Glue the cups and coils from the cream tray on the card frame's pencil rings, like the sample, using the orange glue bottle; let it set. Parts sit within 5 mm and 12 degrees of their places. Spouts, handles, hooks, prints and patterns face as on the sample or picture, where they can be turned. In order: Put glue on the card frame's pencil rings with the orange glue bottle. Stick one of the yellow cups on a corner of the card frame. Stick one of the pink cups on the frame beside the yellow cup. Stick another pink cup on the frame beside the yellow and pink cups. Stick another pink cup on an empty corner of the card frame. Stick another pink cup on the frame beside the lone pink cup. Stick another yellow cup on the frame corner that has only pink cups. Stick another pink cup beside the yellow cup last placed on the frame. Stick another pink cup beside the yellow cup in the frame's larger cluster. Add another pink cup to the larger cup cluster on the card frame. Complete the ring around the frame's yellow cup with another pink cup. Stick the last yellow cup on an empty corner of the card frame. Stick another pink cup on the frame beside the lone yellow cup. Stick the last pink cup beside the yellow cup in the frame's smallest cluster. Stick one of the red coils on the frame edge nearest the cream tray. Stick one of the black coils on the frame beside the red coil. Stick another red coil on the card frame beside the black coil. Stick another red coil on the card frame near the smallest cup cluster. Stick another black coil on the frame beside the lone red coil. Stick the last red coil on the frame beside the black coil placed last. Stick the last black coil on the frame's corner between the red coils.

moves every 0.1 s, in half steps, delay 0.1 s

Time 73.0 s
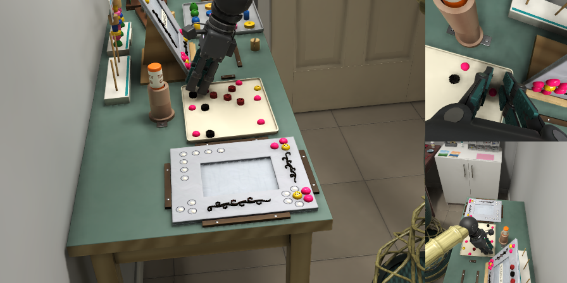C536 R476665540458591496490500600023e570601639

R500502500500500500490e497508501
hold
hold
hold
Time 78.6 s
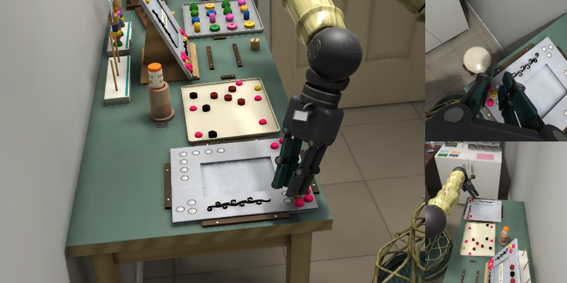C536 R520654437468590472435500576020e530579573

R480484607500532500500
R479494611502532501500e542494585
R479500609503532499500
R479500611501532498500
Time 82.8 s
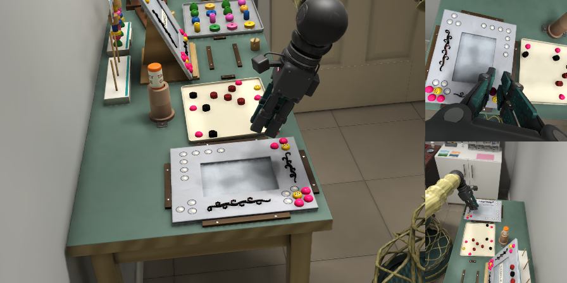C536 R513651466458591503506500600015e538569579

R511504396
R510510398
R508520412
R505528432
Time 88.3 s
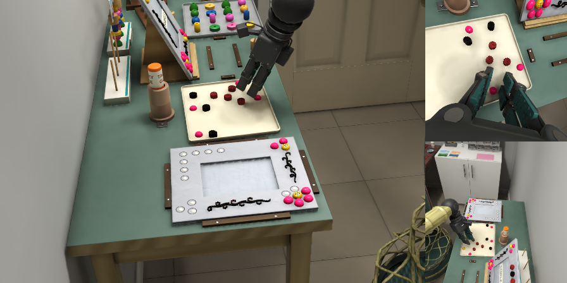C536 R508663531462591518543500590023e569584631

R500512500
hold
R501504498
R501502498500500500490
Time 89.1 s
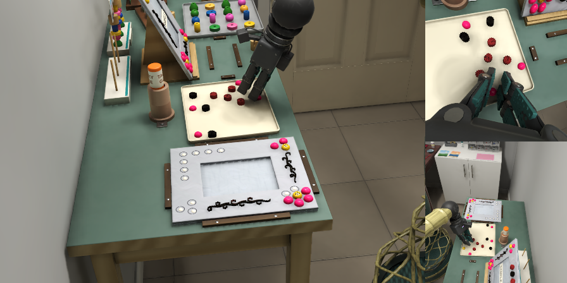C536 R508666531462591518543500590015e568586631

R500502500500500500497
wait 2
R500488500
R499470497
R501450484500502500500
R505440466500506500500
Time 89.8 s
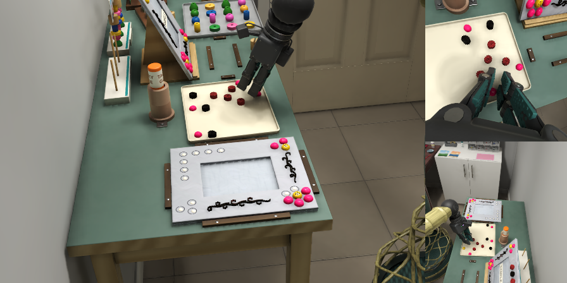C536 R508660530462591518544500590015e569582630

R509448434500508500500e466454443
R513464408502512501500e441452416
R515482391502512501500e430454397
R515492389500512500500e430460391
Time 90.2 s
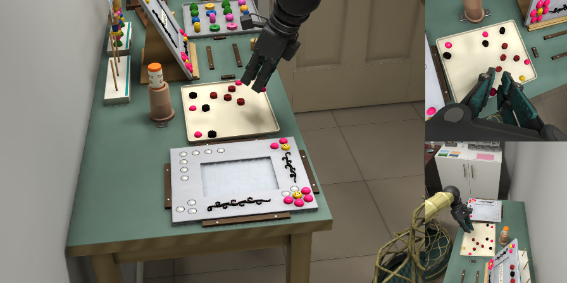C536 R511652512463590522550500586015e559572614

R517496390500514500500e434464388
R517498390500514500500
R516502387500512500500
R515500389498512499500
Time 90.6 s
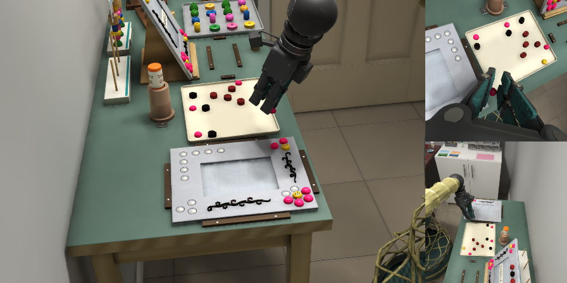C536 R515651488466590526559500581015e546565588

R517500390498512499500
R517500390498512499500e463490383
R515504389500512500500e466496384
R514508393500512500500e472500386
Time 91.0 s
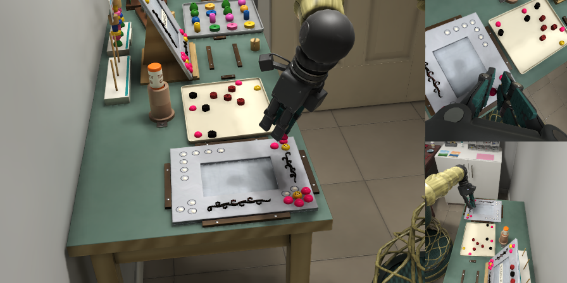C536 R518652464469591528566499575015e538562562

R514518406499512502500
R512528424497512501500
R509532454498510499500
R502528480498506499500
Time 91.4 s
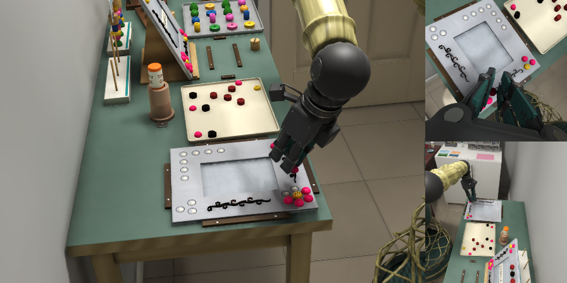C536 R521657448471591531573500569015e534563543

R500516494
R500506500
R502500501500500500500
hold
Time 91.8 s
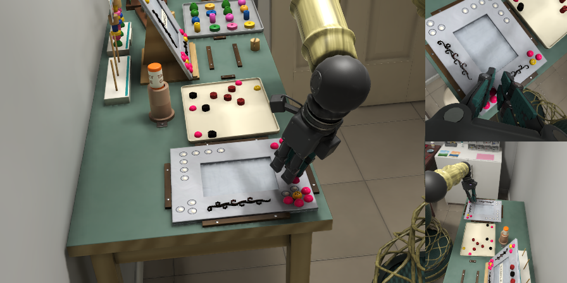C536 R521659447471591531573500568015e533564542

R500502500
R499508502
R501516503
R502518501
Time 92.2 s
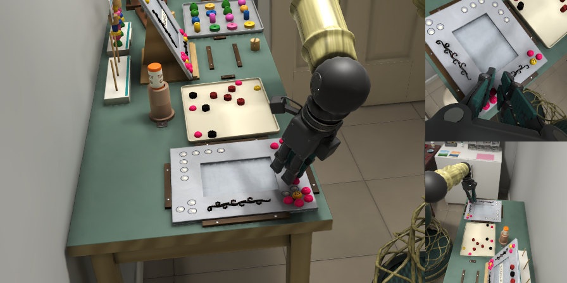C536 R521661447471591531574500568015e532565542

R502518501
R500514500
R500510500
hold
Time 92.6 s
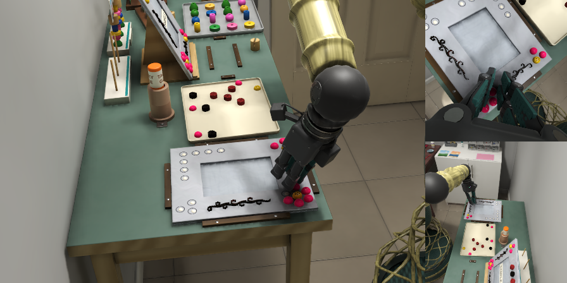C536 R521664447471591531574500568015e532566541

R500502500500500500505
hold
hold
hold
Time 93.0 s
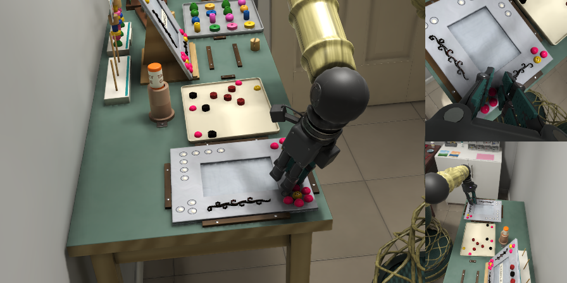C536 R521664447472591531574500568020e531566541

R500498500
R500486500
R499472502
R492456512500496500500
R478448529500488500500
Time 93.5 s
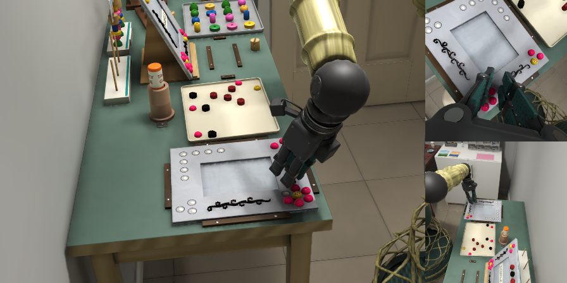C536 R521659448471591531573500569020e533564543

R461454555500480500500
R448470576500474500503
R440484586500472500500
R438494587500472500500
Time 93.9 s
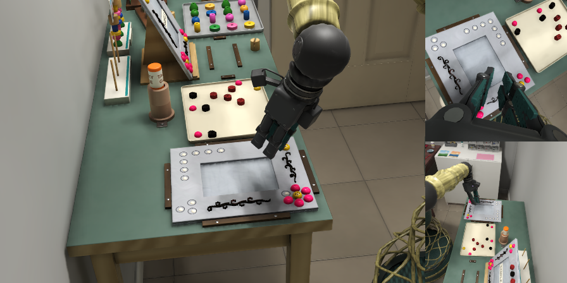C536 R510652463466591525559500580023e536564563

R439498585500472500500
R440500588500472500500
R440500588500472500500e523536604
R440500586501472503500e526538601
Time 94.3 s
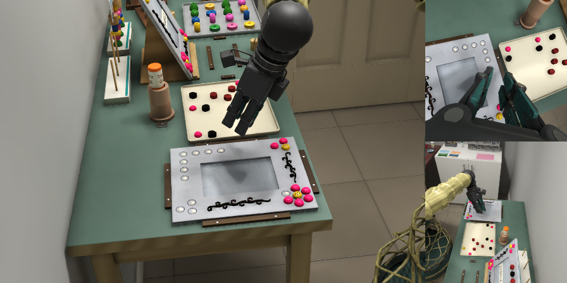C536 R497651482462591517541500591023e541570587

R439502585501470503500
R440500586500470500500
R440500586500472500500
R440500586500472500500
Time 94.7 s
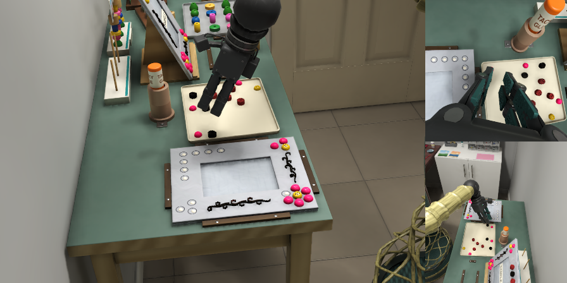C536 R484652500459591508520500598023e548579607

R440506586500472500500
R444514583500472500500e534548570
R452526569499472502500e527552559
R462534551501472503500e519544544
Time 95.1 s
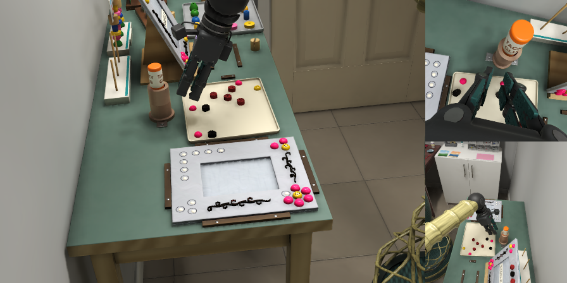C536 R472654517458591499499501600023e555589622

R478536529502478501500e510536528
R490530511500484500500
R497518501
hold
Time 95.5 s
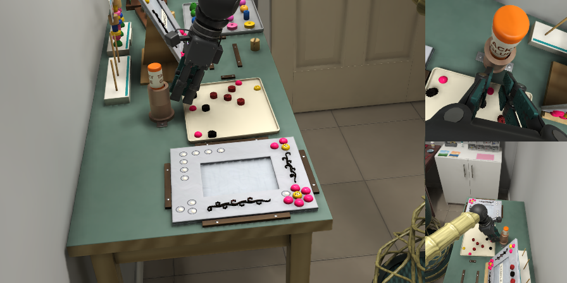C536 R468660522458591494487500599023e557594626

R500502500
hold
R501502498
R501508496
R504516493
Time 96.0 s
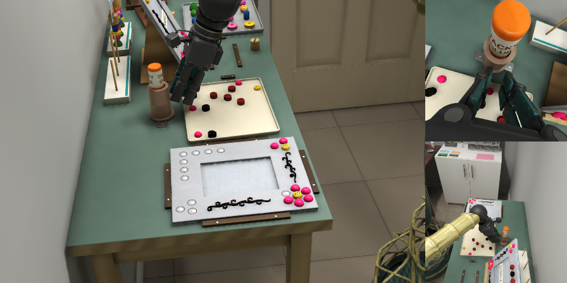C536 R469661521458591494487500599023e556595626

R504518495
R503518497
R501514498
R500510500
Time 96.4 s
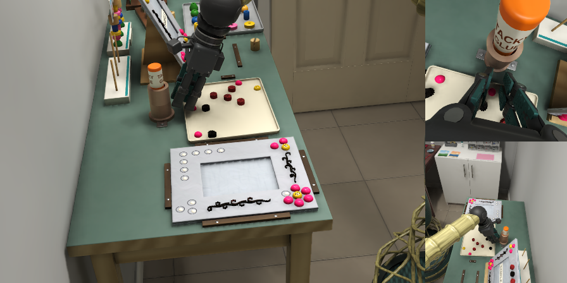C536 R469665521458591494487500599023e555596626

R500504500
R500504500500500500490
hold
hold
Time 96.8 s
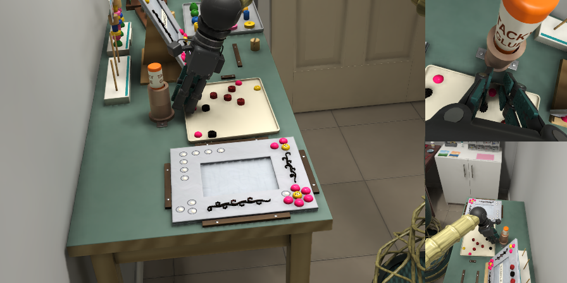C536 R469665521458591495487500599018e555596626

hold
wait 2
R501490498
R501474496
R506452489500502500500
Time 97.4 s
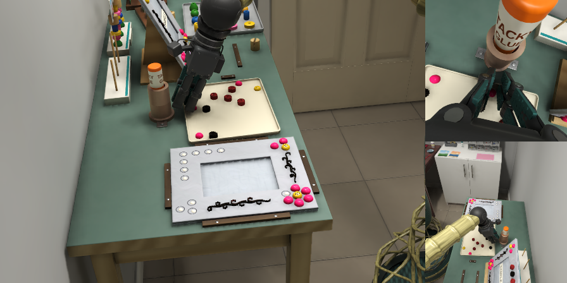C536 R469664521458591495487500599015e556595625

R514442475500506500500
R529446450500512500500e487462468
R543460426500516500500e474460451
R549478413502518501500e465458438
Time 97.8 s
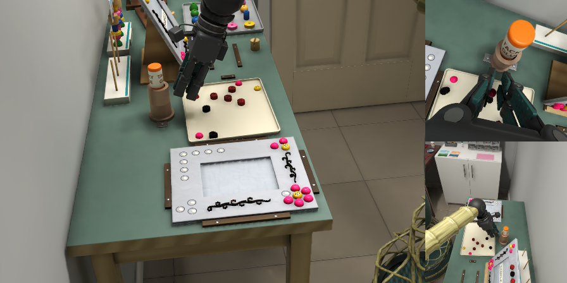C536 R474653513458591497493500600015e554587619

R553490408502518501500
R554498406500518500500
R553500408500516500500
R555500409500516500500
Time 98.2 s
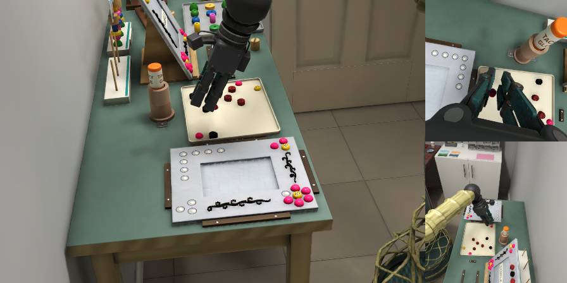C536 R485651494457590503507500600015e545578603

R555500409500518500500
R555500409498518499500e465474409
R553500408499516497500e468478405
R553500408501516498500e472476400
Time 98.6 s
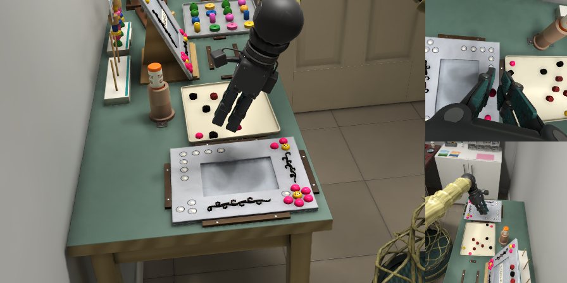C536 R497651474458590508520500598015e538571582

R553500408500516500500
R555502409500516500500
R554510412500518500500
R546520424500518500500
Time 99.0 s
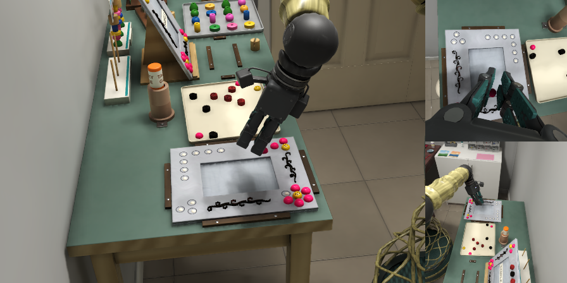C536 R509652455460590514532500595015e534566559

R536528440498516499500
R520530464498512499500
R509526484500508500500
R504516495500504500500
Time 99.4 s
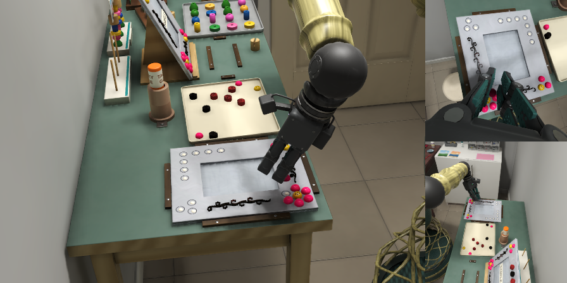C536 R515658444462591518542500591015e532566546

hold
hold
hold
R500508500
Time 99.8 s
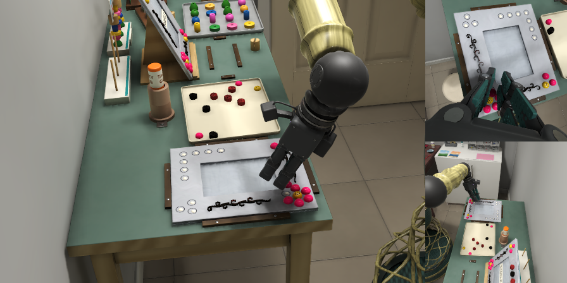C536 R516659443462591518543500590015e532566546

R498516499
R498520499
R500518500
R500514500
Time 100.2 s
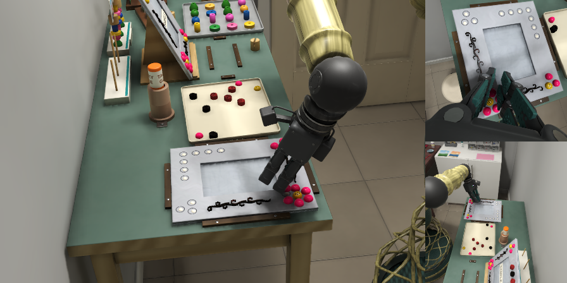C536 R515662443462591518543500590015e531568545

R500510500
R500506500
R500502500500500500505
hold
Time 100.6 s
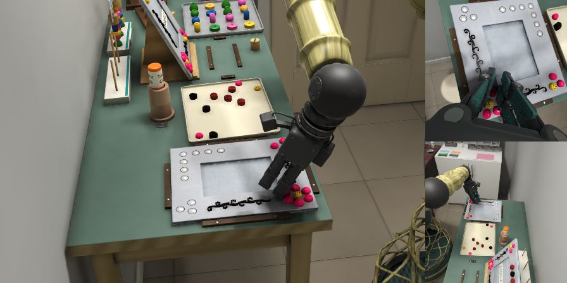C536 R515664443462591518543500590015e530569545

hold
hold
R502498501
R502486501
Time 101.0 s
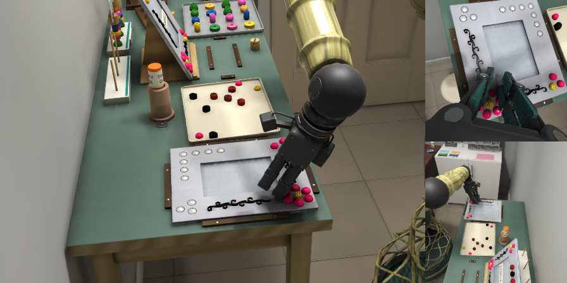C536 R515664443462591518543500590020e530569545

R499470502
R498454518500498500500
R497446541500494500500e518482561
R495454574500490500500e522490593
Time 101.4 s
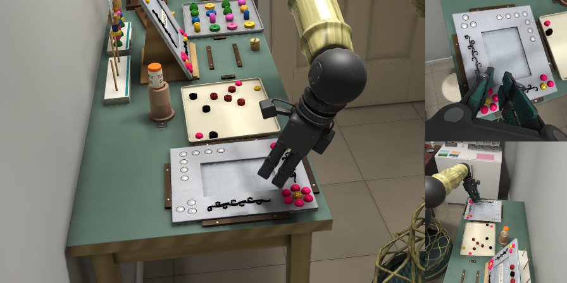C536 R515656447461591517541500591020e533565552

R494470597500488500503e525498616
R492486609500486500503
R491494611500486500500
R493500611501486498500
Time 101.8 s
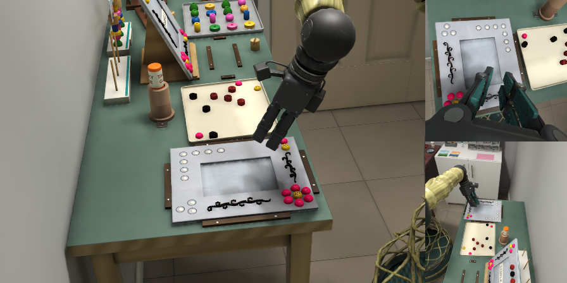C536 R513651470460591513531501595023e540566578

R493500611501486498500
R493500611502488501500e551528622
R492500609502488501500
R492500609500486500500
